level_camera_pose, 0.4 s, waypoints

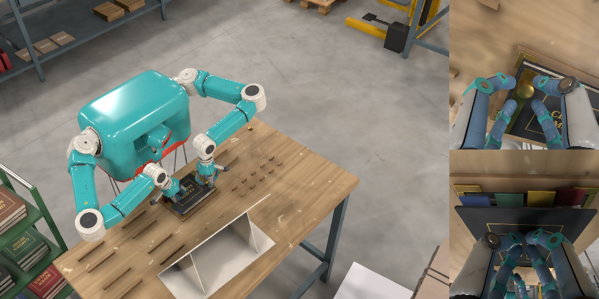R -246 1437 1184, 30 91 28, -6 -27 96, 9, tips 0 -11 123, 12 0 123, 0 11 123, -12 0 123. L -129 1430 1248, 0 100 1, 39 1 -92, 33, tips 0 23 123, 23 0 123, 0 -23 123, -23 0 124. Base. Camera 1494, -3 71 71, 100 4 0
R438859546530591528494473596009t500500500i500500500m500500500r500500500 L468857562500600501539501408033t500500500i500500500m500500500r500500500 B500500500

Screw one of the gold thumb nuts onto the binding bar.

R438861546529591528494473596015t500495503i506500502m500500501 L468857562500600501597500478032t500499500m500499500r501500500
